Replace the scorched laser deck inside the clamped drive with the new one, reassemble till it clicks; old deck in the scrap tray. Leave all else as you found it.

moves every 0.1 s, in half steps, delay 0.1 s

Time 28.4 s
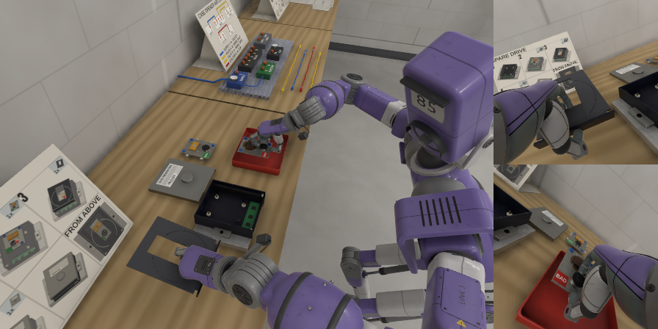C545 R520675446489599507404488525021t517521607i517571607m506545563r490543555e598640494 L478665333489594533594521473026t516481607i517425607m506455562r490457555e569616269

R500504500
hold
hold
R500510500
R500522500500502498500
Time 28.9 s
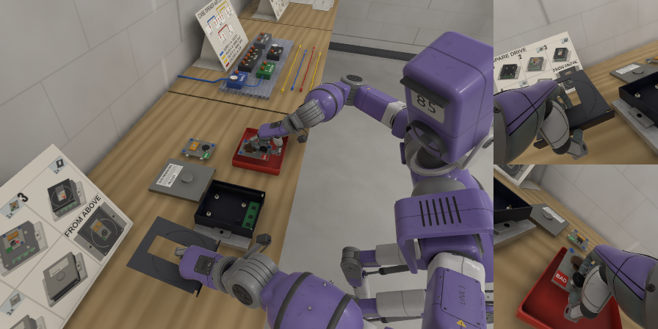C545 R520676446489599507404488525021t517521607i517571607m506545563r490543555e598641494 L478665333489594533594521473026t516481607i517425607m506455562r490457555e568616269

R500534502501502494500
R500540502501502494500
R502536500
R502524500500500498500t500506498i501495498
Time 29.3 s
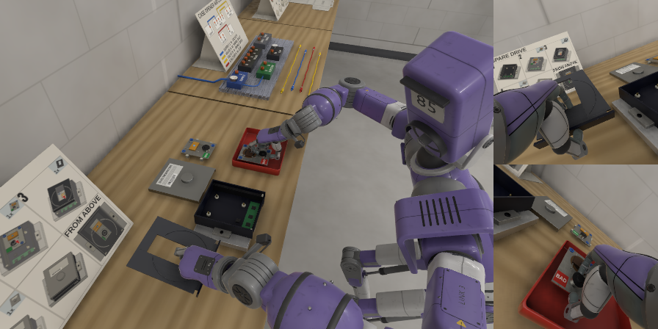C545 R520684446493599507404491526021t517521607i517571607m506545563r490543555e598644493 L478665333489594533594521473026t516481607i517425607m506455562r490457555e568616269

R500512500t500502499i500498499
Rt500499500i500501500 Lt502488496i501511497
R500502500t500498500i500501500
Rt500497500i500502500
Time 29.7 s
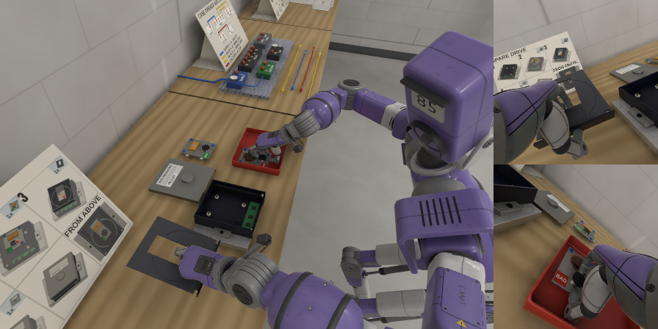C545 R520687446494600508404492526022t516521607i517572607m506545563r490543555e598645493 L478664333489594533594521473026t517480607i516425607m506455562r490457555e569616269

Rt500497500i500502500
Rt498494501i499506500m500500502r500499502
Rm500499506r500499505
Rt499494501r500498507
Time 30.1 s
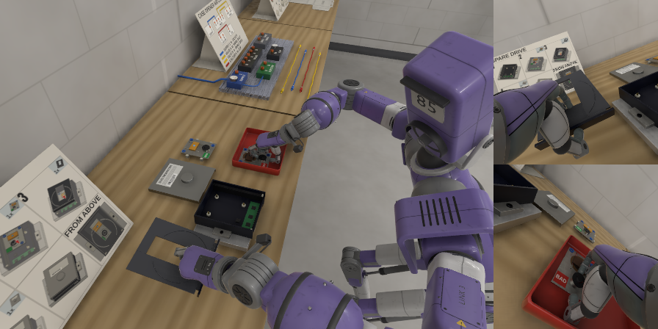C545 R520686446494600507404492526028t515517607i516576607m506544564r490542557e598644493 L478665333489594533594521473025t518480607i516425607m506455562r490457555e568616269

Rt501496501m500500506r500498506
Rt501496501m500500506r500499505
hold
Rt501497500m500500503r500500502
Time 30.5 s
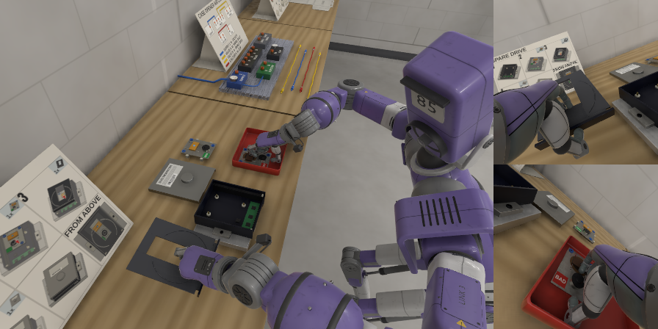C545 R520686446494600507404492526031t515515608i516579607m506544572r490540564e598644493 L478665333489594533594521473025t518480607i516425607m506455562r490457555e569616269

hold
Rt502497500r500500501
R502502500t502498500
R500490500
R500476500
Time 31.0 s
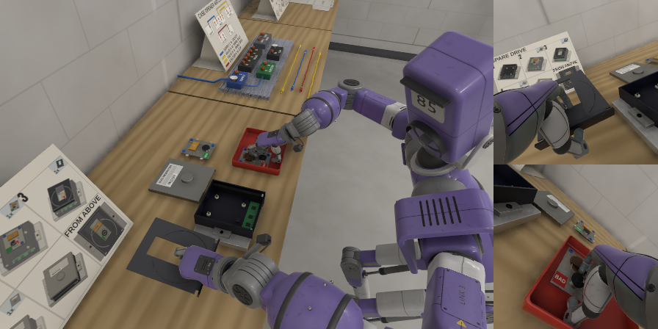C545 R520685446494600507404492526033t516513608i516579607m506544574r490540566e598644493 L478665333489594533594521473025t518480607i516425607m506455562r490457555e568616269

R498458500t500501499 Lt499489496
R492446500t499502499
R477448503
R459448507t499501500
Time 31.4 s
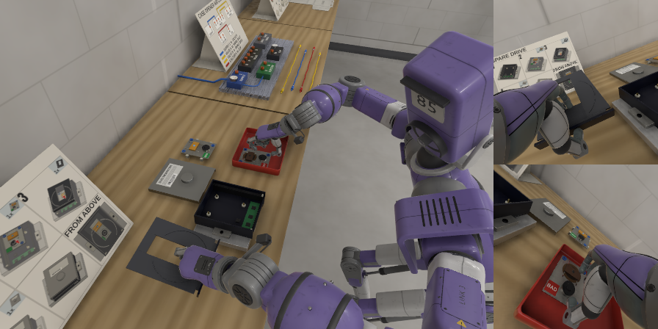C545 R518675447494600507404492526031t516515607i516579607m506544574r490540566e596640493 L478664333489594533594521473025t517480606i516425607m506455562r490457555e568616269

R438458511500500502500
R421470513
R406482516500502502500
R404492516
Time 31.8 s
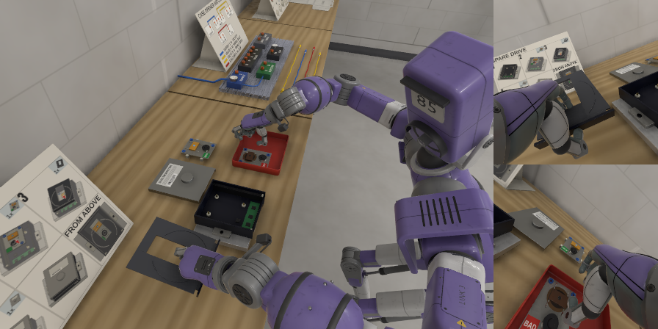C545 R502668449493600507404492527031t515515607i516579607m506544574r490540566e587637486 L478664333489594533594521473025t517480606i516425607m506455562r490457555e569616269

R402498515499500504500
R402500515
R404508518
R413518515501502504500
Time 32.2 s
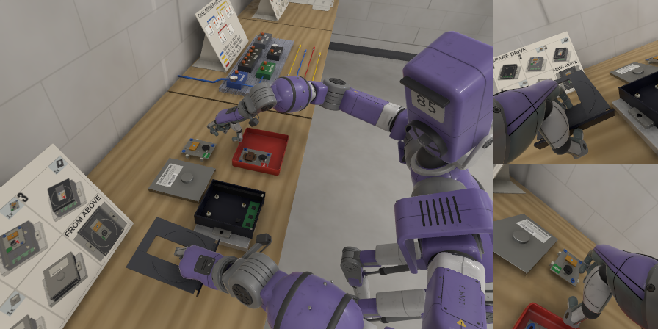C545 R481668453493600506404492527031t515515607i516579607m506544574r490540566e575636475 L478664333489594533594521473025t517480606i516425607m506455562r490457555e569616269

R432534512
R453542508
R472542506
R489532504
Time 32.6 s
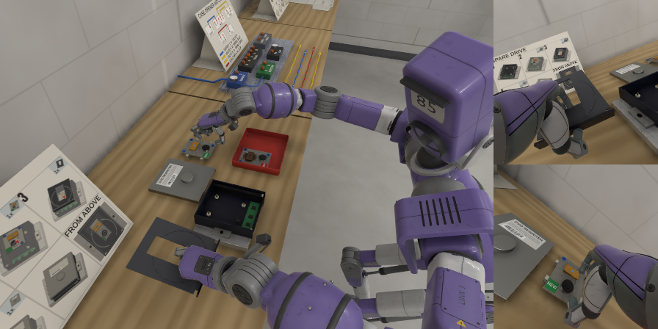C545 R469676455492599506404490528031t515515607i516579607m506544574r490540566e569638466 L478665333489594533594521473025t517480606i516425607m506455562r490457555e569616269

R498520502
R500508500500500502500
hold
hold
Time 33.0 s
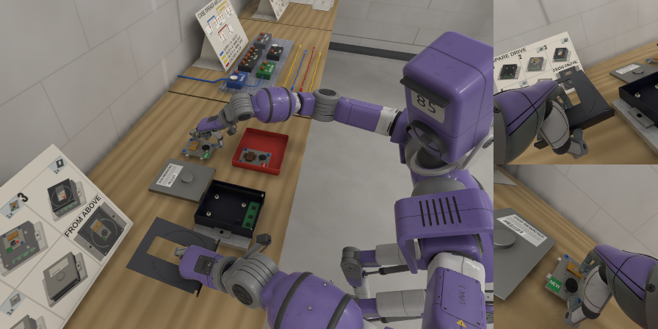C545 R469679455491599506404490527031t515515607i516579607m506544574r490540566e569640466 L478665333489594533594521473025t517480606i516425607m506455562r490457555e569616269

R500516500
R500530498
R502532498
R500524500
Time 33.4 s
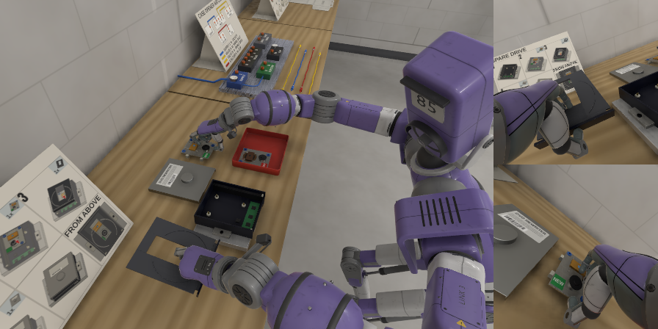C545 R469683455491599506404490527031t515515607i516579607m506544574r490540566e570642467 L478665333489594533594521473025t517480606i516425607m506455562r490457555e568616269

R500514502
hold
Ri500500501
Rt500502499i500497501
Rt501505499i501495501
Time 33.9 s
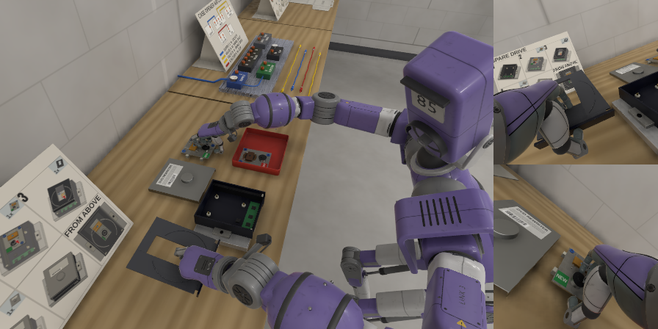C545 R469685455490599506404489527030t515516607i516578607m506544574r490540566e570643467 L478664333489594533594521473025t517480606i516425607m506455562r490457555e568616269

hold
Rt501505499i501495500
Ri500495500
Rt500498500i500495500
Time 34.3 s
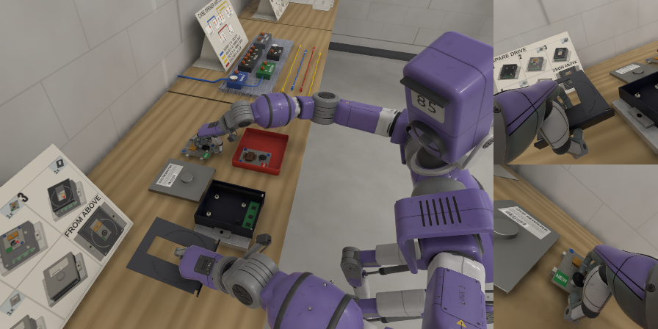C545 R469685455490599506404489528023t516520606i517573607m506544574r490540566e570643467 L478664333489594533594521473025t517480606i516425607m506455562r490457555e568616269

Rt500501500i500498500
Rt500504500i500497499m500500497r500500497
Rt500505499i500497499 Lt499489497i502512497
Rt501506499i501494499m500500497r500500497
Rt501507498i501493498m500500497r500500497
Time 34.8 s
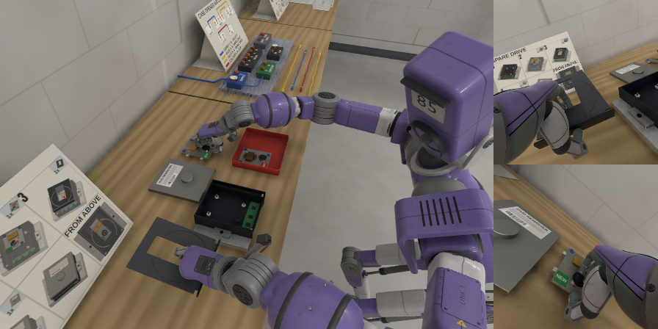C545 R469685455491599506404489528022t516520606i517572607m506544571r490540563e570643467 L478664333489594533594521473025t516480607i516425608m506455562r490457555e569616269

Rt500508498i501492498m500500497
Rm500500497r500500497
R500500500
R500492500m500500497r500501497
R500478498
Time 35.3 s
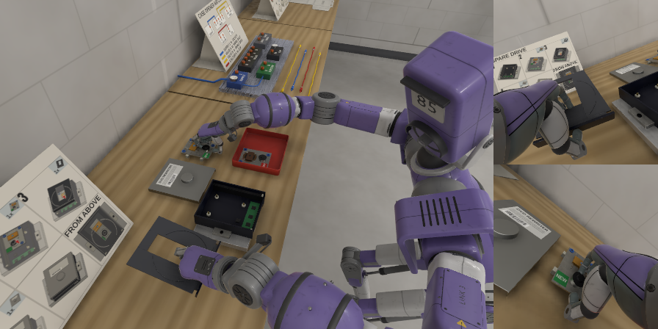C545 R469685455491599506404490528022t516521606i517572607m506544567r490541559e570643467 L478665333489594533594521473025t515480607i517425608m506455562r490457555e568616269

R501460496
R502446492t501508498m500501497r500501498
R509440479
R515438460
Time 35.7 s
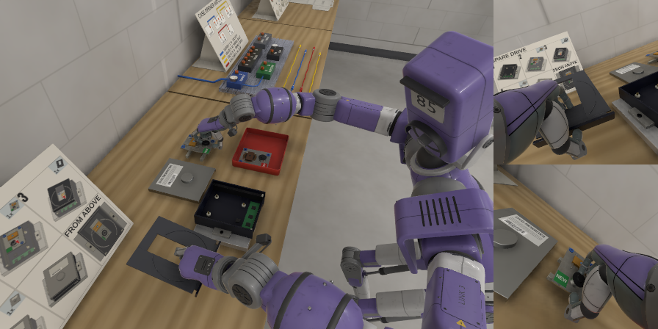C545 R470676453491599506404489528022t516521607i517571607m506544564r490542557e569638467 L478665333489594533594521473025t515480607i517425608m506455562r490457555e568616269

R523452442
R531468427
R537486414
R540494404
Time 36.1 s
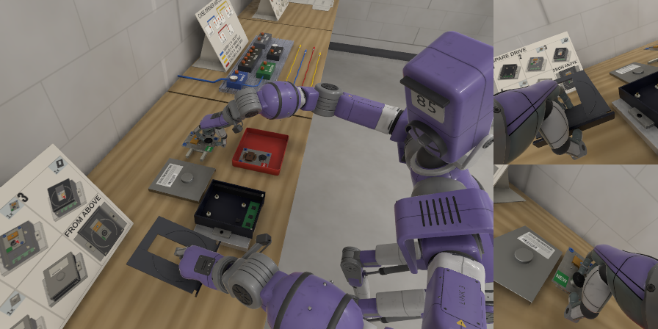C545 R475667440491599506405489528022t516521607i517571607m506545563r490542556e569634466 L478665333489594533594521473025t515480607i517425608m506455562r490457555e568616269

R541498398
R541500396
R542500401
R542498403
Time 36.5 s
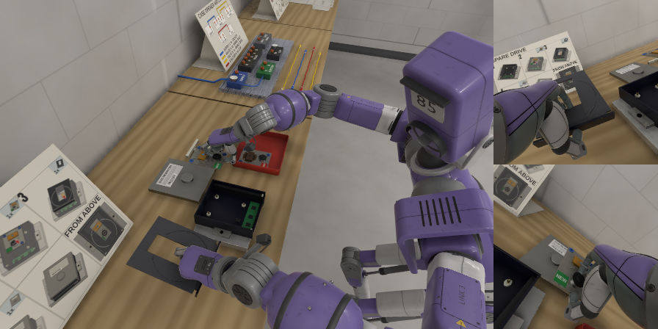C545 R484667418490599506405489528022t516521607i517571607m506545563r490542556e566633460 L478665333489594533594521473025t515480607i517425608m506455562r490457555e568616269

R540498402
R540498402
R539500406 Lt502489496
R534504421
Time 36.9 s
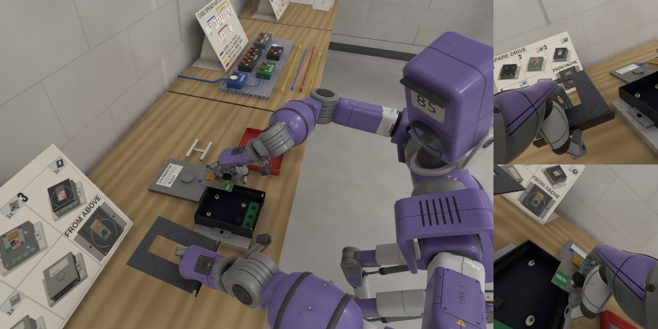C545 R493666396491599506404489528022t516521607i517571607m506545563r490542556e561632449 L478665333489594533594521473025t515480607i517425608m506455562r490457555e568616269

R526520440
R515536460
R509540477e497528487
R504534493
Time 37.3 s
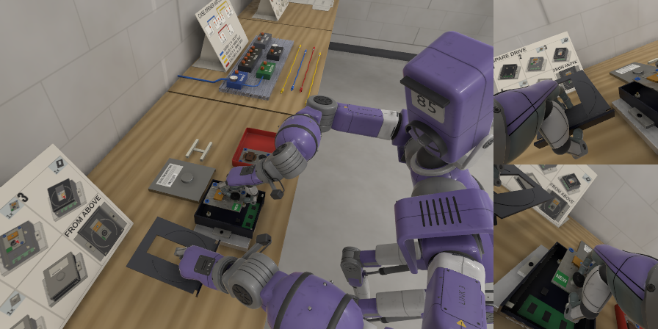C545 R498672385491599506404489528022t516521607i517571607m506545563r490542556e559636443 L478665333489594533594521473025t517480606i517425608m506455562r490457555e568616269

R500518498500498500500
hold
hold
hold
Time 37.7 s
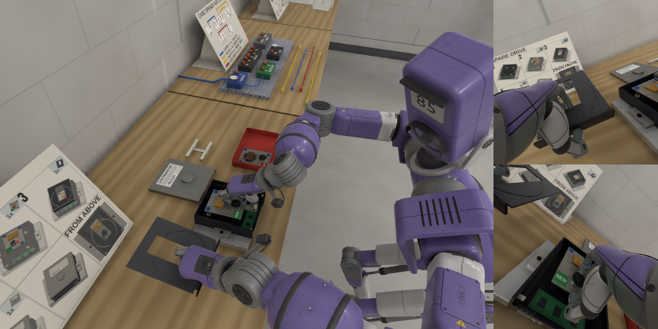C545 R498675384491599506404490527022t516521607i517571607m506545563r490542556e559637443 L478664333489594533594521473025t517480606i517425608m506455562r490457555e569616269

R500504502500502498500
R500508502
R500510500502502498500
R500510500502504498500
R500510500502502498500
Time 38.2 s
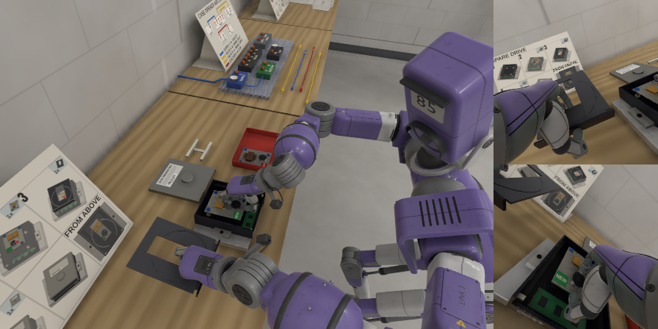C545 R498677384493599507405491528022t516521607i517571607m506545563r490542556e559638442 L478665333489594533594521473025t517480606i517425608m506455562r490457555e569616269

R500510502
R500510502
R500510500
R500512500
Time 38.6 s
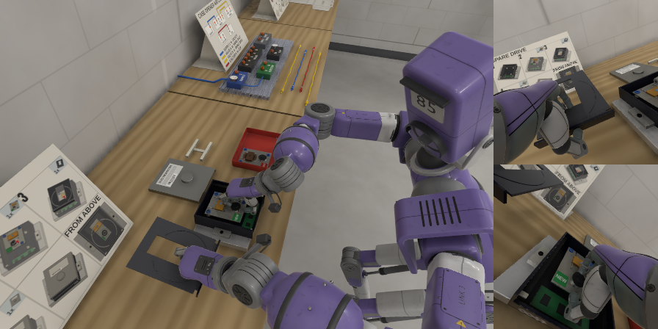C545 R498679384493599508405491529022t516521607i517571608m506545563r490542556e559639441 L478665333489594533594521473025t517480606i517425608m506455562r490457555e569616269

R500512502t501509497i501492498r500501500
hold
hold
R498500500
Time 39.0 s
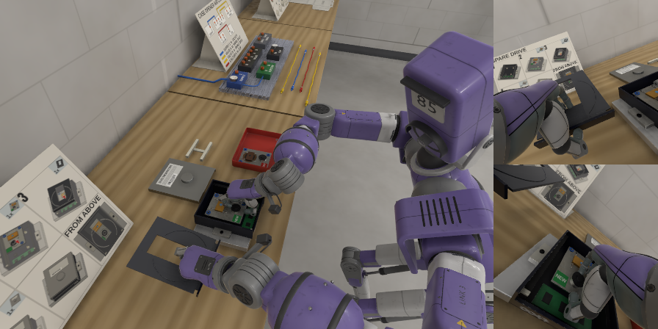C545 R499681384493599508405491529022t517521606i517571608m506545563r490543556e559639442 L478664333489594533594521473025t517480606i517425608m506455562r490457555e569616269

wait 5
Rt500504499i501496499
Rt500501500i500499500
Rt500499500i500501500
Rt500498500i500502500
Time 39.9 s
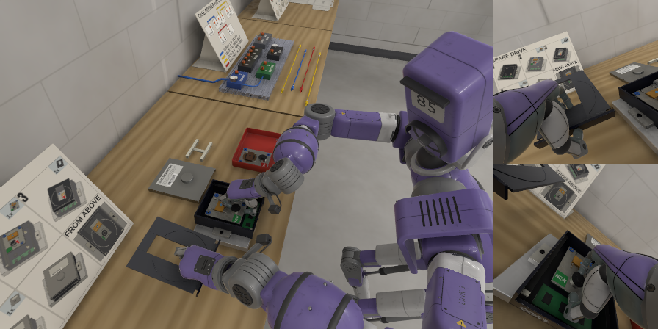C545 R499680384493599508405491529022t517521607i517572608m506545563r490543556e559639441 L478664333489594533594521473025t517480606i517425608m506455562r490457555e569616269

Rt499497500i500502500
Rt498497500i499503500
Rt499496500i499505499m500499504r500498504
Rm500499506r500499505
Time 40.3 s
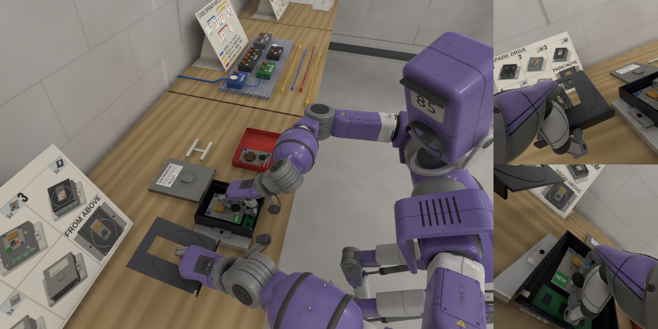C545 R498680384493599508405491529027t515517607i516575608m506545563r490543556e559639441 L478665333489594533594521473025t517480606i517425608m506455562r490457555e568616269

Ri500503500m500500506r500499505
Ri500501500m500500506r500499505
R500494500m500500505r500499505
R500482500m500499504r500499504
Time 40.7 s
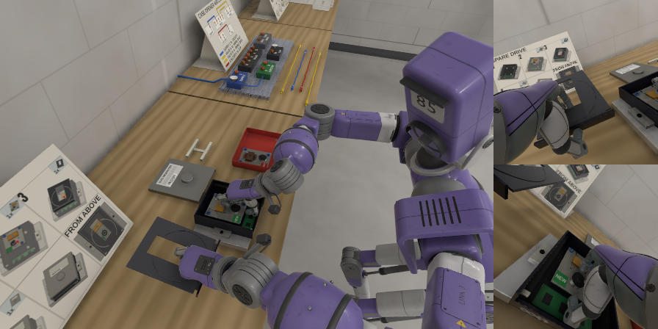C545 R498680384493599508405491529031t516515607i516578607m506544571r490541563e559639441 L478665333489594533594521473025t517480606i517425608m506455562r490457555e569616269

R500470500
R500462500m500500501
R497452503498500500500 L505500505
R488438510496500499500 L511498517498500498500
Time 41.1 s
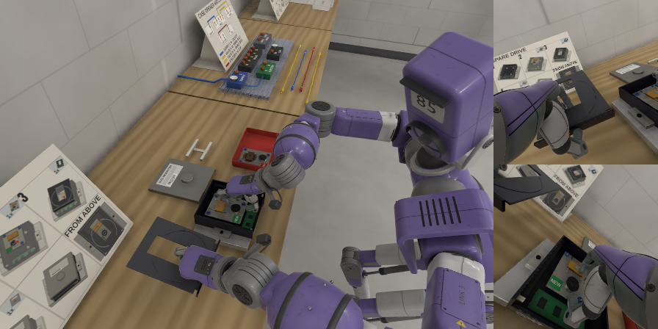C545 R498674384493599508405491529030t516515607i516579607m506543574r490540566e559634441 L478665333489594533594521473025t517480606i517425608m506455562r490457555e569616269

R474438523492500500500 L521498533
R457448536485500503500 L530498548497500495500
R442468549479498503500 L540496562495500493500
R427486560473498502500 L548494572496500491500
